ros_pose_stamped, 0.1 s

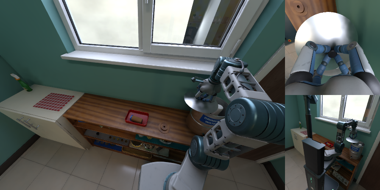R 528 -175 324, 23 -8 -97, 40 -90 17, 22, tips 0 -21 154, 20 0 155, 0 20 155, -20 0 155. Base. Camera 23 172 767, 73 8 -67, 11 -99 0
pose: {position: {x: 0.5284, y: -0.1752, z: 0.3242}, orientation: {x: 0.970, y: 0.211, z: 0.104, w: 0.065}}
gripper: {position: 0.0222}
thumb: {thumb_x: 0.0000, thumb_y: -0.0215, thumb_z: 0.1544}
index: {index_x: 0.0204, index_y: 0.0000, index_z: 0.1548}
middle: {middle_x: 0.0000, middle_y: 0.0198, middle_z: 0.1547}
ring: {ring_x: -0.0202, ring_y: 0.0000, ring_z: 0.1546}
base: {forward: 0.0000, left: 0.0000, turn_left: 0.000}

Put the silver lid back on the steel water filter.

pose: {position: {x: 0.5282, y: -0.2270, z: 0.3245}, orientation: {x: 0.979, y: 0.160, z: 0.100, w: 0.070}}
gripper: {position: 0.0075}
thumb: {thumb_x: 0.0000, thumb_y: -0.0089, thumb_z: 0.1477}
index: {index_x: -0.0016, index_y: -0.0030, index_z: 0.1427}
middle: {middle_x: 0.0000, middle_y: -0.0012, middle_z: 0.1427}
ring: {ring_x: 0.0027, ring_y: -0.0030, ring_z: 0.1416}
base: {forward: 0.0002, left: 0.0000, turn_left: 0.000}
